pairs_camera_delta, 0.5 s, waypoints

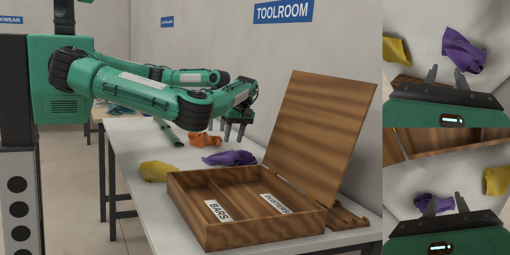R 159 43 1401, -18 91 37, -93 -3 -36, 44. L 106 4 1542, -6 100 5, 93 3 36, 44. Base. Camera 1378, 4 -97 -24

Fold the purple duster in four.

R: position x=-3 y=-2 z=-1 rotation rx=+0.0 ry=+0.0 rz=-0.1 | L: position x=-3 y=-2 z=-1 rotation rx=+0.0 ry=+0.0 rz=-0.1 | base forward=+14 left=+0 turn_left=+0.0
